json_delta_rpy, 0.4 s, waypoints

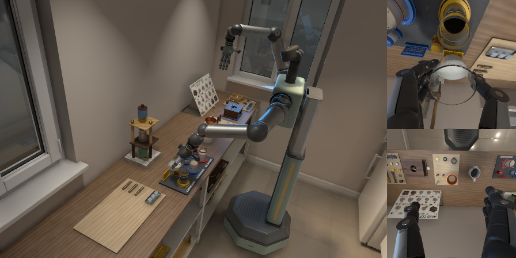R 525 -193 562, 0 0 -100, 0 100 0, 126, tips 0 -75 145, 23 74 147, 0 74 147, -23 74 147. L 565 569 161, 48 0 -88, 0 100 0, 65, tips 0 43 145, 23 -32 146, 0 -40 147, -23 -32 146. Base. Camera 80 1793 1198, 27 -81 -52, -93 -36 9

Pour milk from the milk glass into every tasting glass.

{"right": {"position": {"x": -0.1, "y": -0.1, "z": 0.0}}, "left": {"position": {"x": 0.3, "y": 0.3, "z": 2.1}, "rotation": {"roll": 0.0, "pitch": -0.1, "yaw": 0.0}, "grip": 0.40, "thumb": {"thumb_x": 0.0, "thumb_y": -20.9, "thumb_z": -3.8}, "index": {"index_x": 0.0, "index_y": 11.1, "index_z": -2.3}, "middle": {"middle_x": 0.0, "middle_y": 13.6, "middle_z": -1.9}, "ring": {"ring_x": 0.0, "ring_y": 8.8, "ring_z": -1.7}}}
